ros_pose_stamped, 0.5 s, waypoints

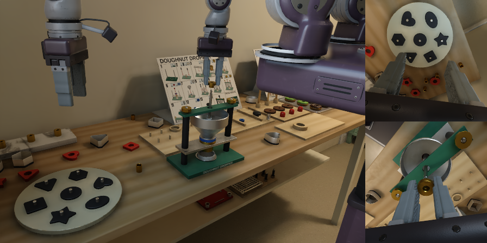R 326 83 276, 0 0 -100, 70 72 0, 24. L 404 476 290, 0 0 -100, -65 76 0, 60. Base. Camera -169 740 480, 63 -68 -38, -72 -69 3
right_pose: {position: {x: 0.3261, y: 0.0830, z: 0.2762}, orientation: {x: -0.377, y: -0.926, z: -0.001, w: 0.002}}
right_gripper: {position: 0.0242}
left_pose: {position: {x: 0.4035, y: 0.4761, z: 0.2901}, orientation: {x: 0.343, y: -0.939, z: -0.002, w: 0.001}}
left_gripper: {position: 0.0600}
base: {forward: 0.0000, left: 0.0000, turn_left: 0.000}

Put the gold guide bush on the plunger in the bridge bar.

right_pose: {position: {x: 0.3256, y: 0.0833, z: 0.2646}, orientation: {x: -0.377, y: -0.926, z: -0.001, w: 0.000}}
right_gripper: {position: 0.0144}
left_pose: {position: {x: 0.4038, y: 0.4762, z: 0.2899}, orientation: {x: 0.343, y: -0.939, z: -0.002, w: 0.001}}
